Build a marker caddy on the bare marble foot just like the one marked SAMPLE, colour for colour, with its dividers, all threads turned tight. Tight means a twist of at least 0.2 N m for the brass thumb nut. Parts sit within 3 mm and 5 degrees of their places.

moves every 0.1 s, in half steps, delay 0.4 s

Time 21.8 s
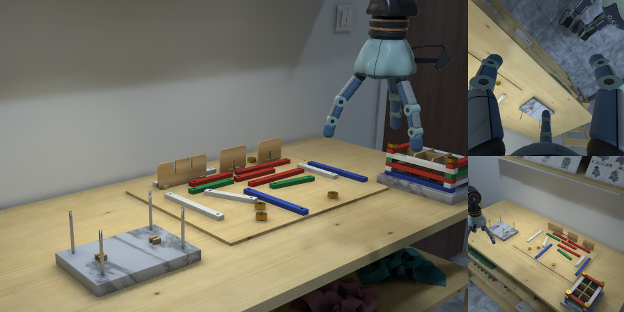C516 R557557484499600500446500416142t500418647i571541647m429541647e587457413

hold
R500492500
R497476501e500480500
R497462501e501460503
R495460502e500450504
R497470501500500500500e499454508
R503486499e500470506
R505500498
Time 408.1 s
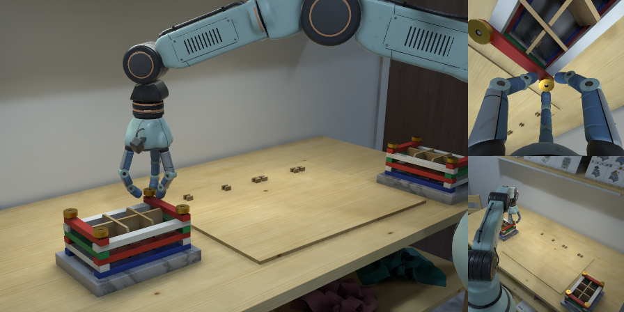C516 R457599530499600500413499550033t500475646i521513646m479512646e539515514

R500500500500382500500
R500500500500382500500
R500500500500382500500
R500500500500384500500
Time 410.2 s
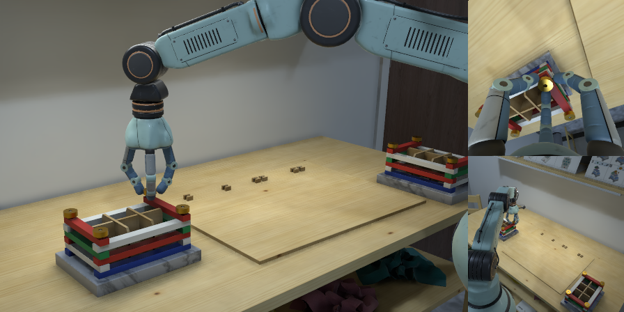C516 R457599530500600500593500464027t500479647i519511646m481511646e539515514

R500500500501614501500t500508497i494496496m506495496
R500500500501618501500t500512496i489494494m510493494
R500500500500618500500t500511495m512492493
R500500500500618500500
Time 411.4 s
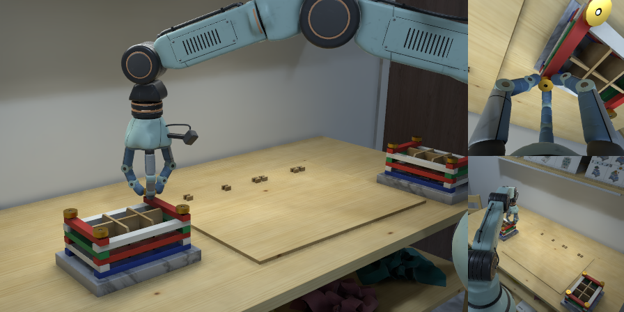C516 R456599530500600500417500444020t500482646i515509646m485510646e539515513

R503500500501620501500
R503498500500616500500
R500500500500618500500i488494494
R500500500500618500500
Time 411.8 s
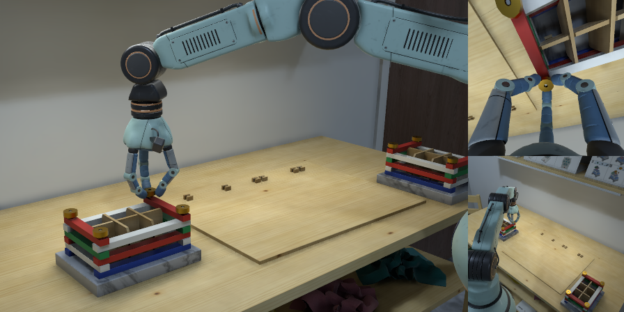C516 R456599530500600500409500540020t500482646i515509646m485511646e539515513

R501500499501618501500
R501500499501618501500
R501500499500618500500
R503500500500620500500
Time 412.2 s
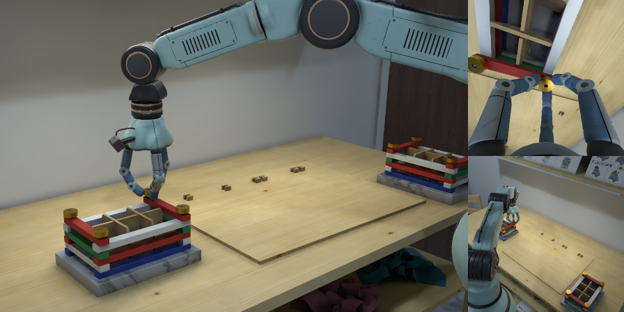C516 R456599530500600500463500593020t500482646i516510646m485511646e539516513

R501500499500618500500
R501500499501616499500
R501500499501618499500
R501500499501606501500
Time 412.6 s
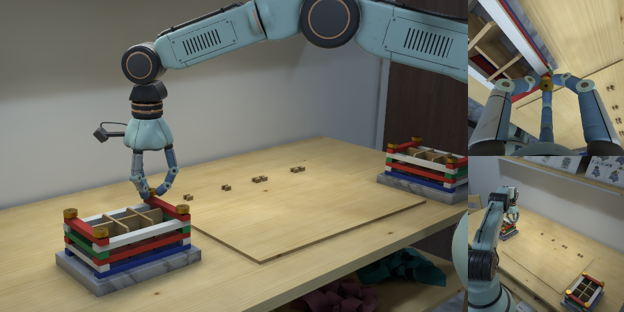C516 R456599530500600500550500587020t500482646i516510646m485511646e539515513

R501500499501562501500
R501498499500520500500i488495494m511493494
hold
hold
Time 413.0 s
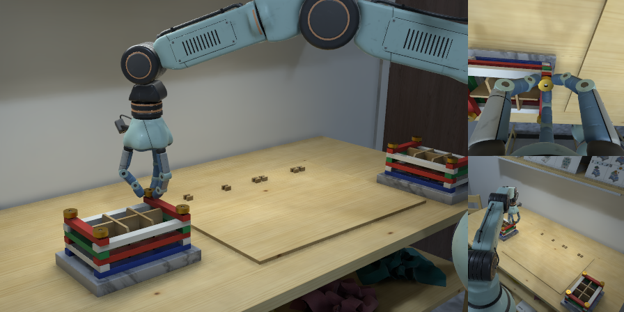C516 R457599530500600500599500516020t500482646i516509646m486510646e539516513

R500498500500488500500t500507497i492497496m507495496
R500498500500470500500t500502499i497499499m502499499
R501498499500434500500t500499500i501500500m499501500
R501496499500400500500t500496500i504501500m498502500
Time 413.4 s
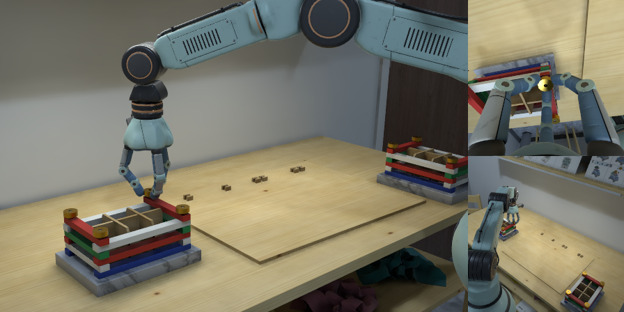C516 R457599530500600500600500498020t500481646i516509646m486510646e539515513

R500496500499386499500t500496500i504501500m497503500
R500498500499382499500m497502500
R500502500499382499500
R500502500500380500500t500499500i502501500m497500500
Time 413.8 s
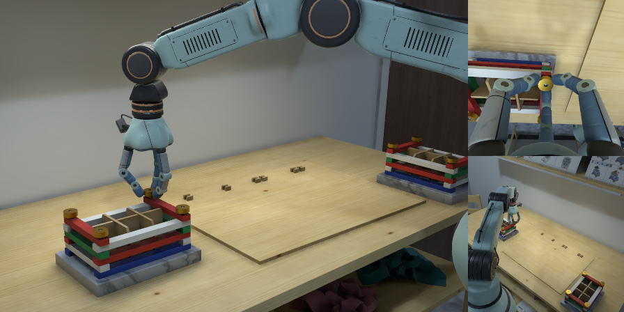C516 R457599530500600500594500534023t500480646i516511646m484510646e539515513

R500500500500380500500t500499500
R500498500499382499500
R500500500499382499500
R500502500497382500500t500499500m499500500
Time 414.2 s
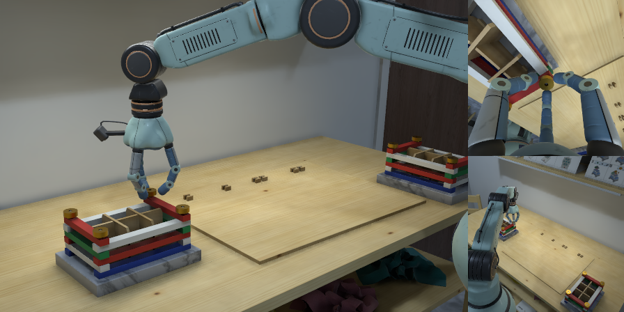C516 R457599530500600500533500595030t500476646i520511646m481513646e539515513

R500500500497382500500
R500500500500382500500
R500500500500382500500
R500500500499382499500
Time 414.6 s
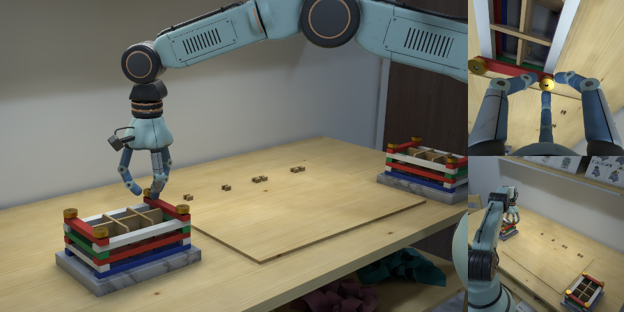C516 R457599530500600500437500578033t500476646i521512646m479512646e539515513

R499500501499380499500
R500500500500382500500
R500500500500382500500
R500500500500384500500
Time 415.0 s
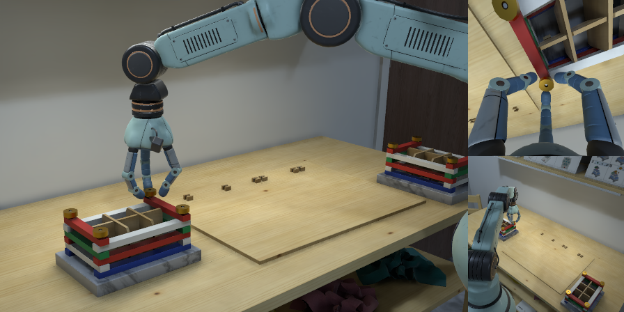C516 R457599530500600500401500511033t500475646i521512646m479512646e539515513

R500500500499380499500
R500500500499382499500
R500500500500382500500
R500500500500384500500
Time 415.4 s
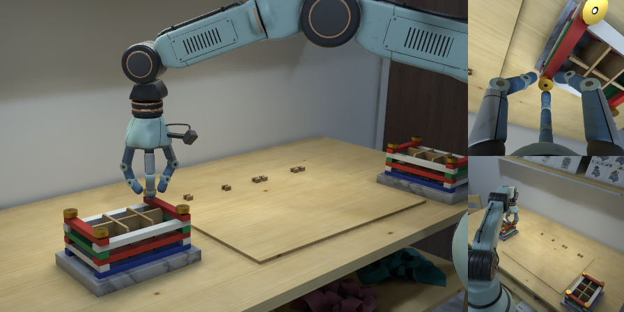C516 R457599530500600500430500429033t500475646i521512646m479512646e539515513

R500500500500380500500
R500500500499380499500
R500500500499384499500
R500500500500390500500
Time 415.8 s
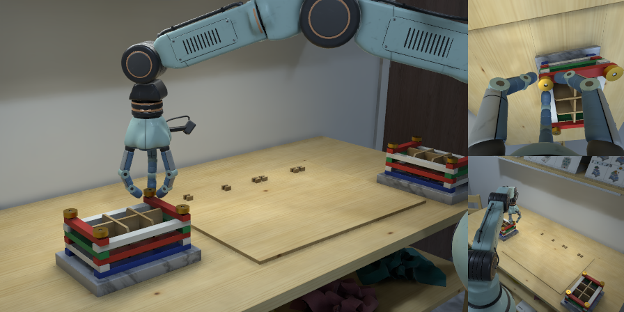C516 R457599530500600500511500401033t500475646i521512646m479512646e539515513

R500500500500432500500
R501500499500476500500
hold
hold
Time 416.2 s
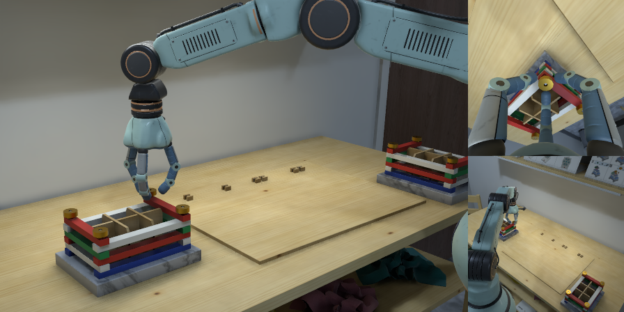C516 R457599530500600500585500447033t500475646i521512646m479512646e539516513

Rt500504500i497498500m503498500
R499500501500502500500
R499500501500506500500t500504500m503498500
R500500503500514500500t500504500i497498500m504498500
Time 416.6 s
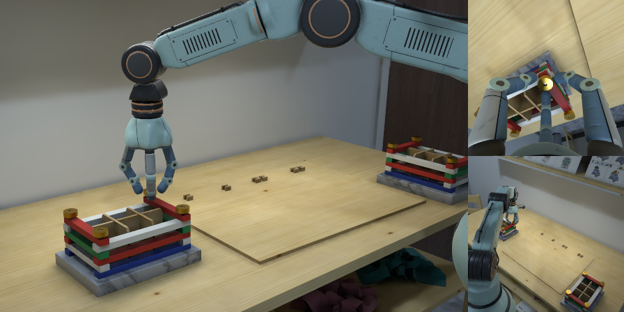C516 R457599530500600500594500465033t500475646i521512646m479512646e539515513

R500500503499528501500t500504500i497498500
R500500500499564501500t500504500m504498500
R500500500500600500500t500499500i497498500m499500500
R500502500500616500500t500503498i496499498m504496497
R500502500500616500500t500507497i492496496m509494495
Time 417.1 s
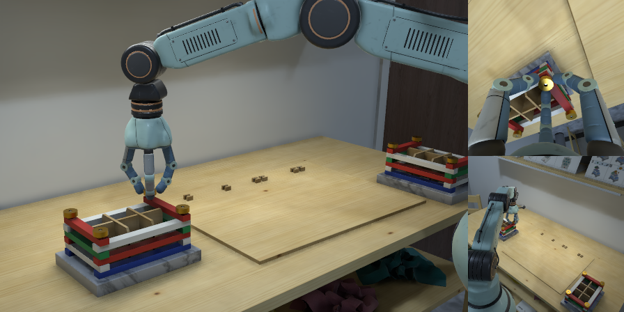C516 R457599530500600500592500460026t500479646i518510646m482510646e539516513

R500500500500618500500t500510496i488495494m513491494
R500500500501618499500
R500498500501618499500m511491494
R500500500500618500500i488497495
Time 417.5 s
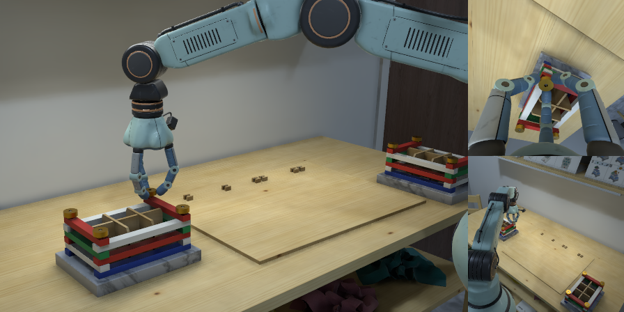C516 R457599530500600500548500412023t500480647i517509646m483511647e539515514

R500500500500620500500
R499498501500616500500
R499500501500616500500
R499500501500618500500
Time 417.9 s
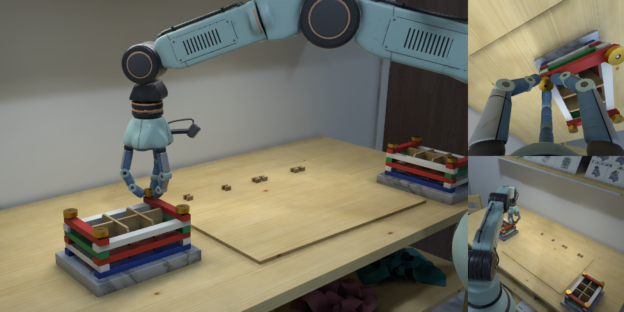C516 R457599530500600500451500413021t500482646i516508646m484511646e539515514

R500500503500618500500
R500500503500618500500
R501500501501618499500
R501500501501616499500
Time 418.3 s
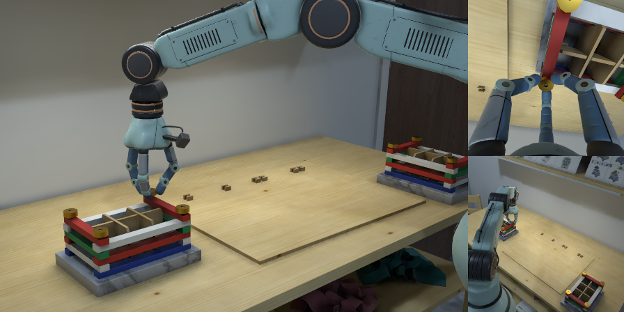C516 R457599530500600499404500472021t500482646i516508646m484510646e539516514

R500500503501616501500
R501500501501618501500
R501500501500620500500
R501500501500618500500
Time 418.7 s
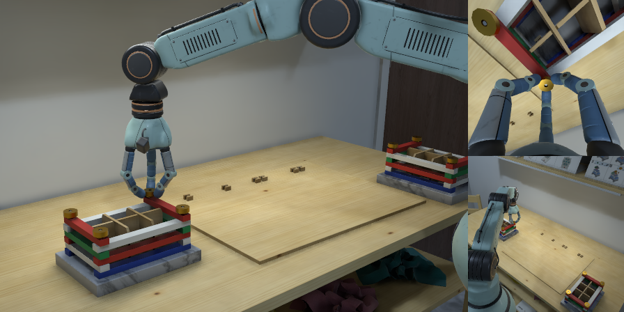C516 R457599530500600499418500558021t500482646i516508646m484510646e539516514

R501500501500616500500i487498494m510491494
R501500501500618500500
R501500501500618500500
R503500500501618499500i489497495
